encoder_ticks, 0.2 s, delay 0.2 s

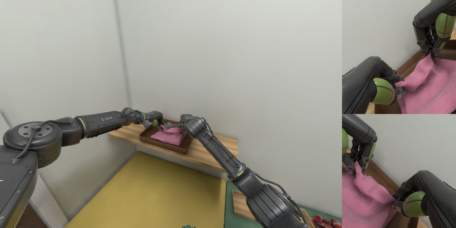R joints 65 5 -46 72 10 -64 42, 711 -1 367, 46 9 -88, 88 9 47, 0, tips 16 41 125, 22 54 126, 4 50 127, -12 47 122, -28 49 109. L joints 102 27 -118 57 -22 19 132, 731 115 362, 34 -33 -88, -71 53 -47, 0, tips 14 -41 124, 23 -52 126, 3 -49 126, -13 -47 121, -27 -49 109. Torso joints 475. Base. Head 5 25. Camera 118 10 736, 90 8 -43, 9 -100 0
2791,2104,1519,2871,2157,1324,2526,0,16,41,125,22,54,126,4,50,127,-12,47,122,-28,49,109,3204,2356,709,2691,1795,2265,3549,0,14,-41,124,23,-52,126,3,-49,126,-13,-47,121,-27,-49,109,475,0,0,2048,2107,2335

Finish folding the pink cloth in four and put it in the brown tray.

2808,2101,1520,2820,2205,1335,2513,0,17,61,117,20,42,121,5,42,122,-12,46,122,-28,49,109,3192,2312,698,2603,1800,2333,3564,0,17,-59,117,20,-39,121,4,-44,123,-13,-47,121,-27,-49,109,477,0,0,2048,2107,2336
